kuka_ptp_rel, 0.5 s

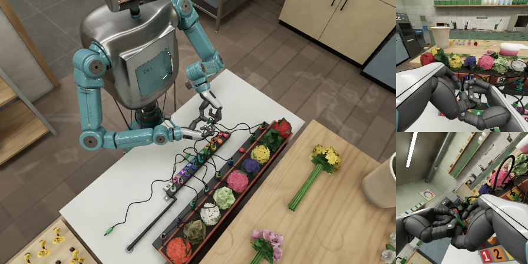R joints 26 34 -47 108 10 -2 117, 479 -7 1025, 9 100 4, 100 -9 4, 13, tips 18 27 107, 18 67 108, 6 44 70. L joints 44 12 -53 123 3 -95 99, 479 -20 1032, 29 -59 -75, -90 -43 -1, 1, tips 17 -34 106, 18 -58 109, 7 -44 64. Torso joints 336. Base. Camera 790 -507 1945, -30 40 -87, 74 67 5

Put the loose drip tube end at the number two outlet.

R: PTP_REL {A1 -1.68, A2 6.26, A3 1.22, A4 2.14, A5 1.86, A6 3.01, A7 0.80}
R: GRIP(11.8)
R: SET_thumb({thumb_x 0.9, thumb_y 2.4, thumb_z -0.5})
R: SET_index({index_x 0.5, index_y -1.3, index_z -0.3})
R: SET_middle({middle_x 0.0, middle_y -0.4, middle_z 3.1})
L: GRIP(0.1)
